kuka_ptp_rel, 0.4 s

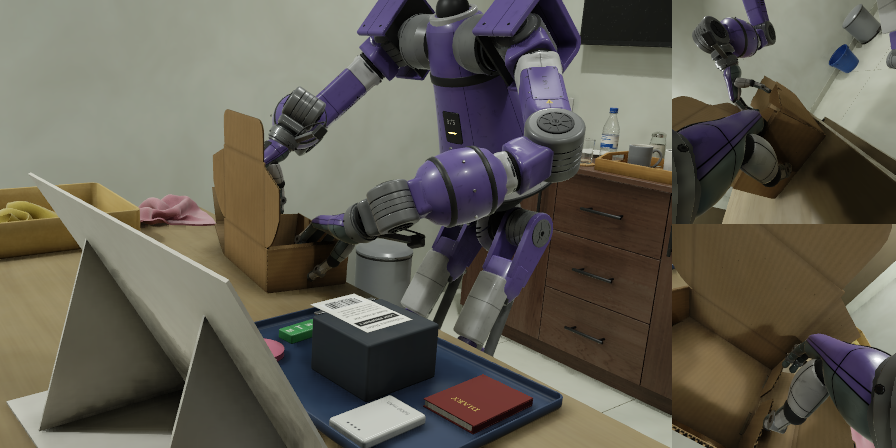R joints 61 24 -54 110 14 -95 63, 496 -59 88, -2 1 -100, 99 -13 -2, 74, tips 15 2 125, 21 91 125, 4 91 125, -12 92 121. L joints 65 49 -61 75 125 -53 -116, 518 175 28, 38 -32 -87, 20 94 -26, 5, tips 14 -40 122, 20 -60 124, 4 -61 124, -13 -62 121. Torso joints 459. Base. Camera 1156 1148 417, -56 -79 -25, -82 57 4

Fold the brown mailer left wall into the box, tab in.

R: PTP_REL {A1 0.04, A2 -0.03, A3 0.01, A4 -0.10, A5 0.03, A6 0.04, A7 -0.04}
R: GRIP(73.4)
L: PTP_REL {A1 -0.21, A2 -0.79, A3 0.13, A4 -1.22, A5 -0.04, A6 -0.21, A7 -0.73}
L: GRIP(0.0)
L: SET_thumb({thumb_x -0.3, thumb_y -2.5, thumb_z -0.8})
L: SET_middle({middle_x -0.1, middle_y -1.8, middle_z 1.2})
